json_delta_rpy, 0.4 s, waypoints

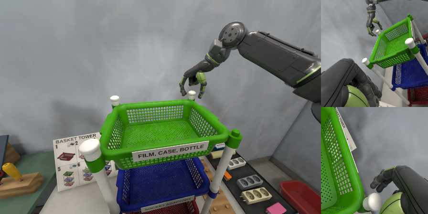R 530 -186 574, 0 -4 -100, 70 71 -3, 54, tips 14 12 124, 23 81 125, 6 82 125, -10 41 60, -22 40 54. L 296 333 637, 15 -26 -95, -49 82 -30, 0, tips 21 -44 80, 18 -47 124, 6 -44 74, -10 -40 66, -22 -39 59. Base. Head -6 26. Camera 114 -8 725, 89 -9 -44, -10 -99 0

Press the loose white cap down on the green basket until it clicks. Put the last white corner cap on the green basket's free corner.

{"right": {"position": {"x": 1.6, "y": -0.8, "z": 39.6}, "grip": 0.57, "thumb": {"thumb_x": 1.0, "thumb_y": 0.0, "thumb_z": 0.0}, "index": {"index_x": -0.1, "index_y": 1.2, "index_z": -0.1}, "middle": {"middle_x": 0.0, "middle_y": -0.1, "middle_z": 0.1}, "ring": {"ring_x": 0.1, "ring_y": -0.7, "ring_z": 4.4}, "little": {"little_x": 0.5, "little_y": -0.8, "little_z": 4.1}}, "left": {"position": {"x": 30.4, "y": -64.2, "z": -1.9}, "rotation": {"roll": -0.1, "pitch": -0.4, "yaw": 1.8}, "thumb": {"thumb_x": 0.5, "thumb_y": -0.9, "thumb_z": 0.3}, "index": {"index_x": -0.5, "index_y": -1.0, "index_z": 0.1}, "middle": {"middle_x": 0.0, "middle_y": 0.0, "middle_z": -0.1}, "ring": {"ring_x": 0.0, "ring_y": 0.0, "ring_z": -0.1}, "little": {"little_x": 0.1, "little_y": 0.2, "little_z": 0.4}}, "base": {"forward": -0.1, "left": 0.1, "turn_left": 0.0}}
